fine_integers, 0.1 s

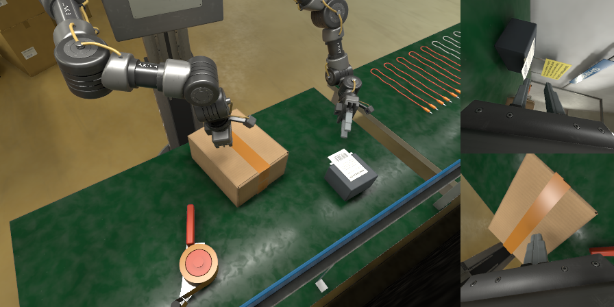R 488 59 213, -20 27 -94, 92 -29 -28, 0. L 528 481 120, 80 -58 -13, 10 -8 99, 30. Base. Camera 1019 -124 875, -57 20 -79, 35 94 -2
48764,5897,21294,-22787,-16236,133,0,52789,48093,11958,15595,7940,7004,3000,0,0,0

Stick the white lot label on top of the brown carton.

46638,10033,21995,-24008,-12792,947,22,52806,48071,12002,15601,7936,7009,3000,2,0,-2
